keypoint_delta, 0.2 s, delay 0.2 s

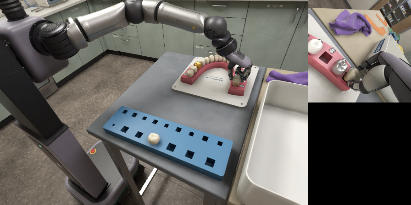R 246 405 530, -3 100 0, 89 2 -45, 13, tips 13 21 105, 13 56 106, 6 38 53, -9 36 47. Base. Camera 477, -9 67 74, 99 13 0

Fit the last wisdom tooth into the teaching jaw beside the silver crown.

R500519500512500493488500505t501512497i501489497m500500500r500500500 B500500500
